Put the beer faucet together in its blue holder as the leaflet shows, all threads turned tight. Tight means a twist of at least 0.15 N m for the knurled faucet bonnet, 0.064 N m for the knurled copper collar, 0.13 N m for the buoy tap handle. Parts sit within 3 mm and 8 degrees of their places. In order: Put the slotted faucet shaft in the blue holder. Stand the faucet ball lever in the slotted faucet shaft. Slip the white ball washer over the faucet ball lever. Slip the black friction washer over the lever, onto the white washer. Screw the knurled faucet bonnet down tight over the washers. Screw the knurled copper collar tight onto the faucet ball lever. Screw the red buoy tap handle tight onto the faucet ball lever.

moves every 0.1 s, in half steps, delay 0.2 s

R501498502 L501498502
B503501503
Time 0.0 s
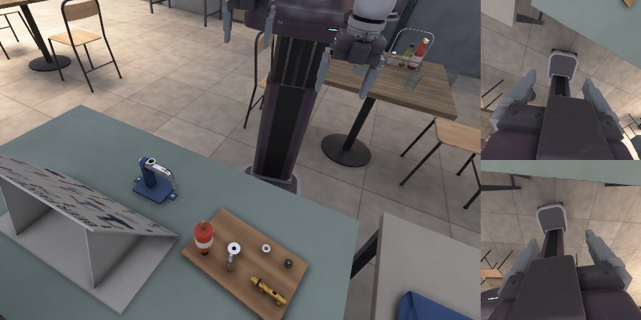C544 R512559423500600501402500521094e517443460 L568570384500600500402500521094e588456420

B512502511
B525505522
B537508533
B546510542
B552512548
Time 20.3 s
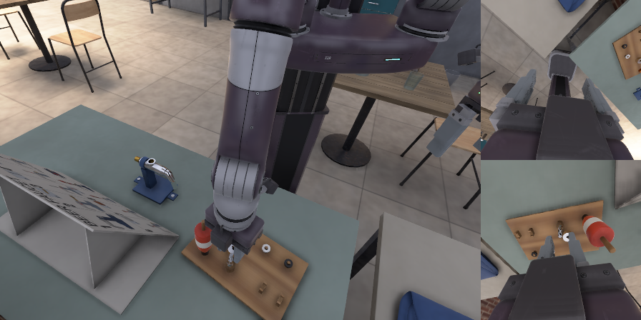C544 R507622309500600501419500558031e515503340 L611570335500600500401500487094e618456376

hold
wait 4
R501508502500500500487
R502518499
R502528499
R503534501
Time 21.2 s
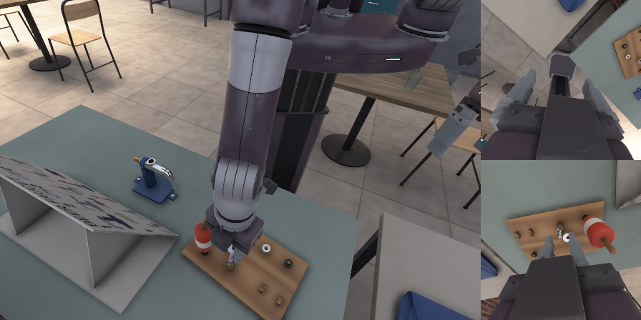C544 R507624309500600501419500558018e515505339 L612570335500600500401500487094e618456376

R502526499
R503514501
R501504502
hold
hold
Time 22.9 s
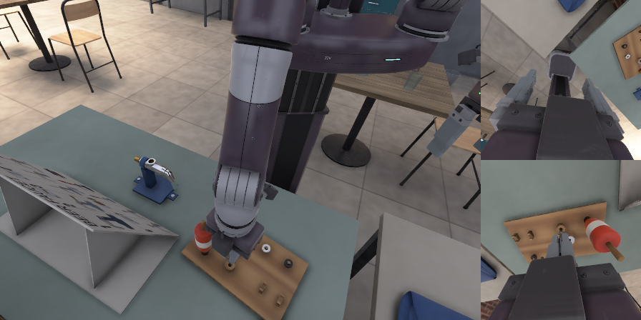C544 R507621308500600501419499558008e515502340 L611570335500600500401500487094e618456376

R494396512
R481410522
R464436542502498499500
R447462561502496499500
R433482575500494500500
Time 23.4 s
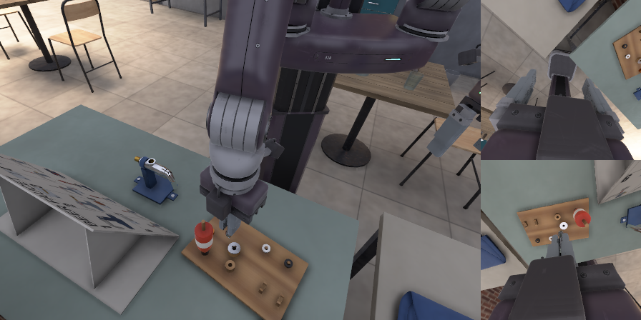C544 R503597312500600501418500558008e514481348 L612570335500600500401500487094e618456376

R426492583501494502500
R423498585501494502500
R422498588501494502500
R422498588501494502500
R422498588501494502500
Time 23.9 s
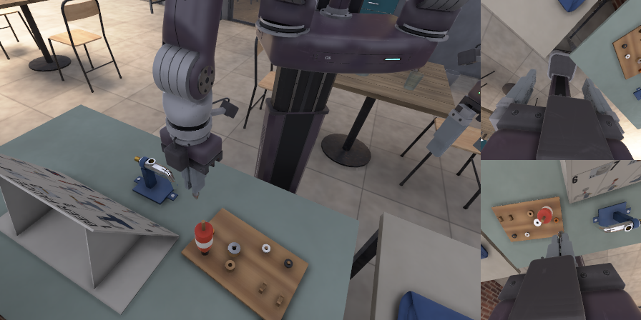C544 R483595333501600500415500553008e500475359 L611570335500600500401500487094e618456376

R422498588501494502500
R422500588503494501500
R425504586503494501500
R432510578501494502500
R449520560501494502500
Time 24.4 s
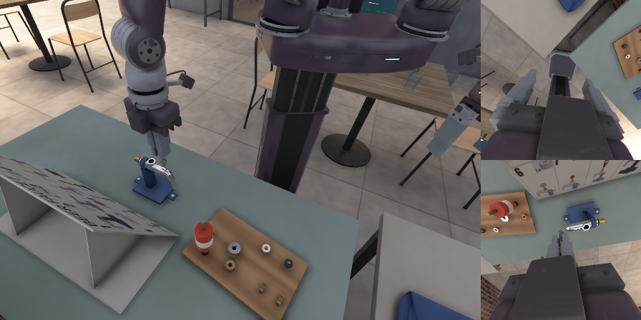C544 R463596355501600500413501549008e485475373 L611570335500600500401500487094e618456376

R465528541
R483528521
R494522509
R499510503
R502502503
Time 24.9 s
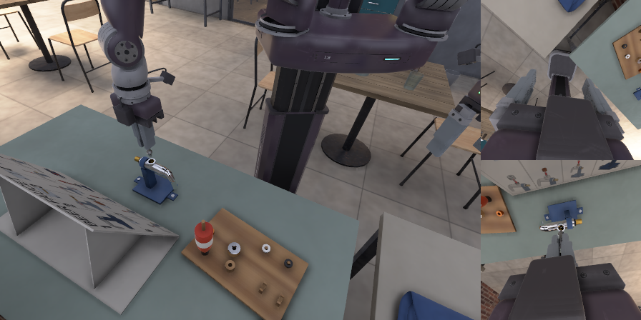C544 R454602364501600501411500546008e477481378 L611570335500600500401500487094e618456376

hold
hold
hold
hold
hold
hold
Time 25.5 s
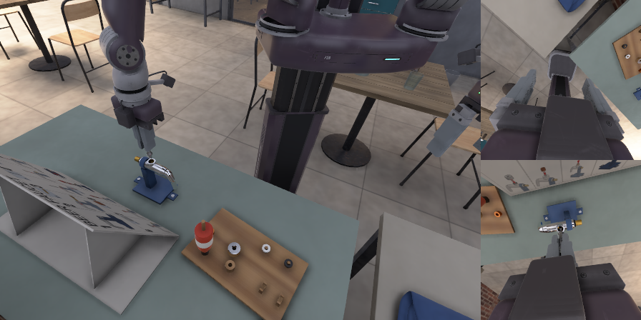C544 R454603364501600501411500546008e477481378 L611570335500600500401500487094e618456376

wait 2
R501500502
R503504501
R503508501
R501508502
R501508502
R502508503
R502508503
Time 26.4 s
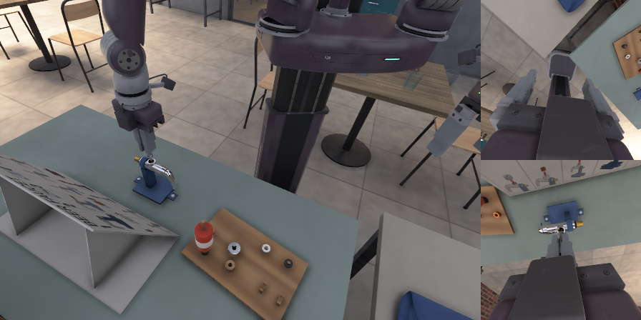C544 R454605364501600501411500546008e476483377 L611570335500600500401500487094e618456376

R501508502
R501508502
R502508503
R502506503
R501506502
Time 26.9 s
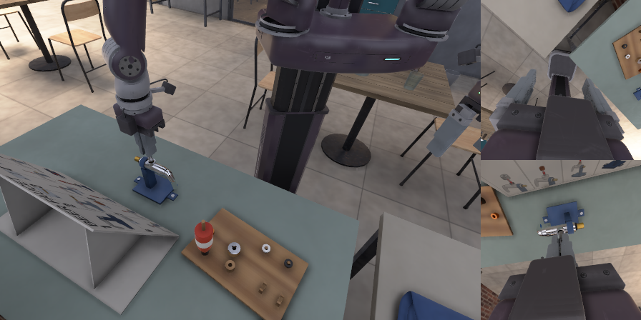C544 R454608364501600501411500546008e475486377 L611570335500600500401500487094e618456376

R501508502
R502508503
R502508503
R502508503
hold
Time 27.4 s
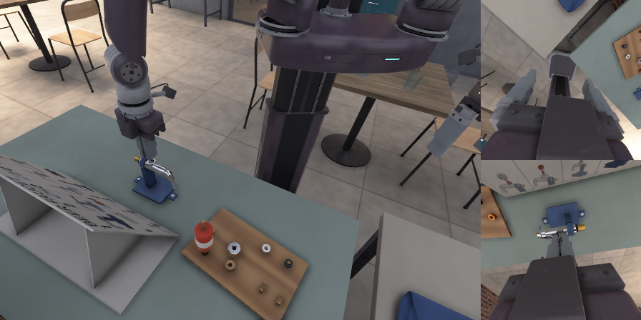C544 R454610364501600501411500546008e474488376 L611570335500600500401500487094e618456376

R501498502
hold
hold
hold
hold
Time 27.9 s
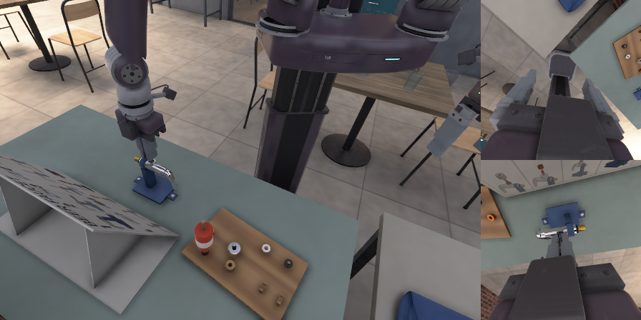C544 R454611364501600501411500546008e474488376 L611570335500600500401500487094e618456376

R502498503500500500512
hold
hold
hold
hold
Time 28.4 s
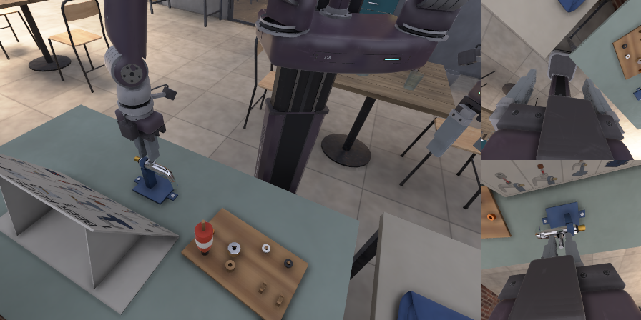C544 R454611364501600501411500546020e474488376 L611570335500600500401500487094e618456376

hold
R501488502
R503476501
R506458501
R511446498500500500505
R525452487
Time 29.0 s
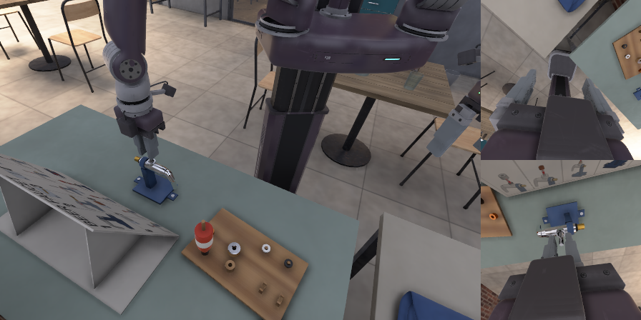C544 R454606364501600501411500546020e476484377 L611570335500600500401500487094e618456376

R542468476500500500504
R559498466
R575522458
R584534452
R585538451497500499505
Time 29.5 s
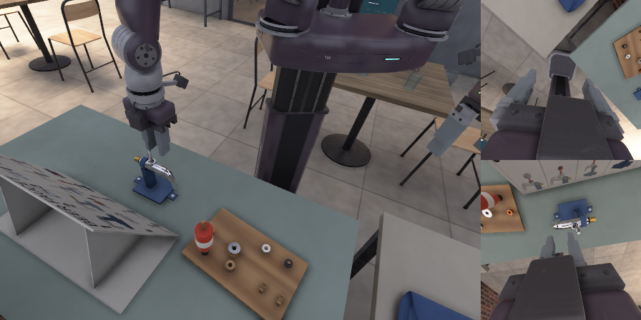C544 R467602357500600502411500546027e484479371 L612570335500600500401500487094e618456376

R586540453
R586540453498500501503
R587538450
R587538450499500498503
R588540451
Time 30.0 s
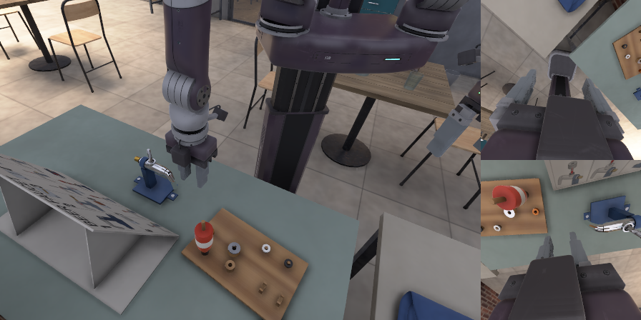C544 R489612343499600501411499546035e498487356 L611570335500600500401500487094e618456376

R587542450
R587540450
R585538451497500499504
R585538451
R582538453
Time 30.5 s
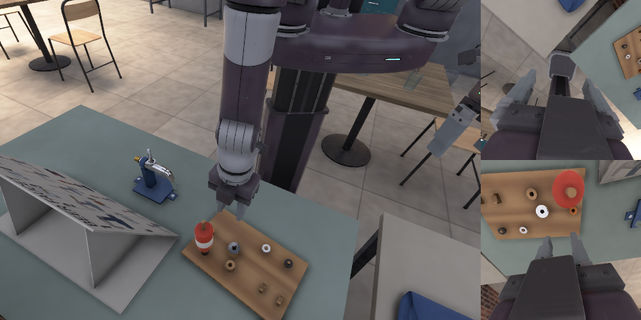C544 R511623330500600501411499546042e515498344 L611570335500600500401500487094e618456376

R572532460
R559526466
R540518477
R524510489
R509502496
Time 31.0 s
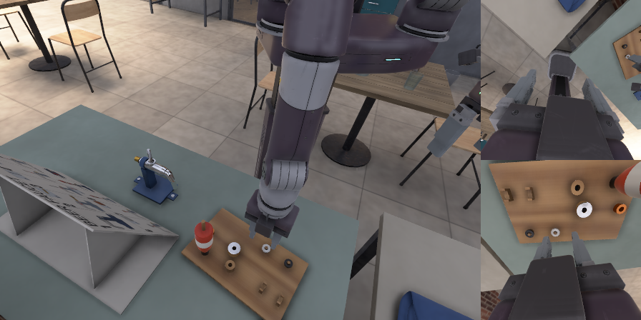C544 R528632320499600501411499546042e529507339 L612570335500600500401500487094e618456376

hold
hold
hold
hold
R500500500
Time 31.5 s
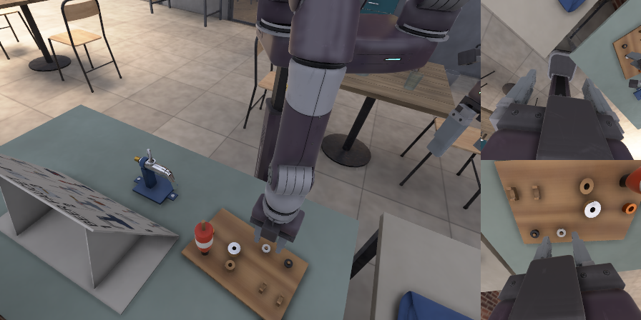C544 R529632319500600501411500546042e530508339 L612570335500600500401500487094e618456376

hold
hold
R501498502
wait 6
R499506503500498500487
R499516503
R499526503
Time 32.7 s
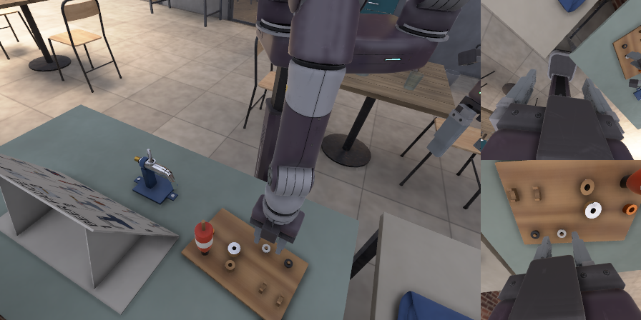C544 R529632319500600500411500546037e530509339 L612570335500600500401500487094e618456376

R499530503
R499524503
R499512503
R499504503
hold
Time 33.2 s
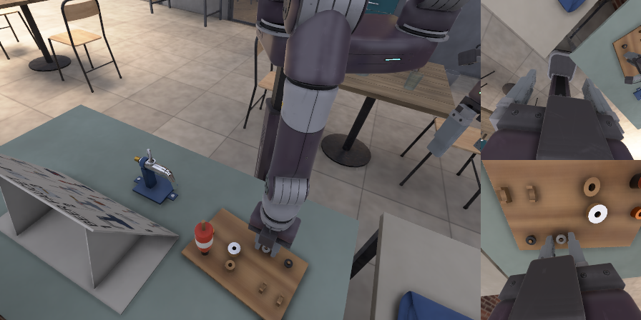C544 R529639319500600501411500545029e530515338 L612570335500600500401500487094e618456376

hold
R501498502500500500471
hold
hold
hold
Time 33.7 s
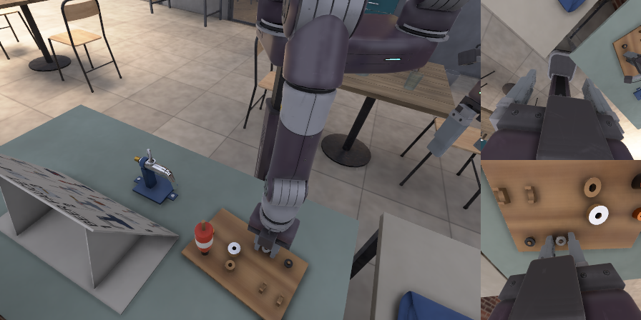C544 R529640319500600501411500545019e530515338 L612570335500600500401500487094e618456376

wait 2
R501488502
R498476504
R486460512
R472448519
R449446532
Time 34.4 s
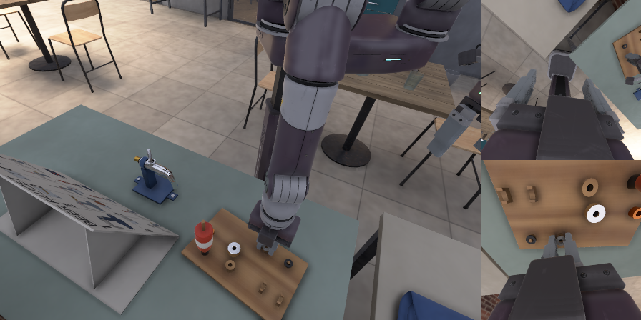C544 R527635320500600500411500545019e529511339 L612570335500600500401500487094e618456376

R430448543
R418452550
R413456553
R412458556
R412458556
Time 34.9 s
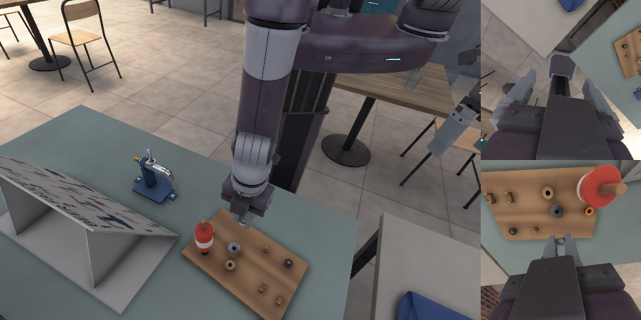C544 R509622330501600500411501545019e513497345 L611570335500600500401500487094e618456376

R410456557
R410456557
R409456555
R411456554
R412456556
